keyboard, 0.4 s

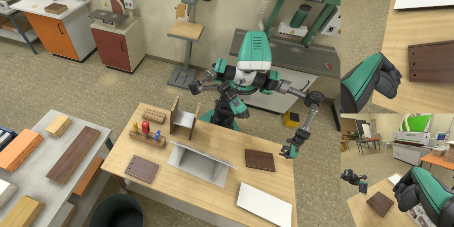R 487 813 611, 65 75 -13, 11 -26 -96, 0, tips 21 44 80, 17 48 124, 6 44 74, -10 40 66, -22 39 60. L 825 1133 513, -25 92 31, -25 -37 89, 0, tips 21 -44 81, 18 -47 124, 6 -44 74, -10 -40 66, -22 -39 60. Base. Camera 1209, 2 80 60, 100 -3 0

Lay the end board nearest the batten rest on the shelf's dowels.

R> d64 f56 s37 k1 q3 j4
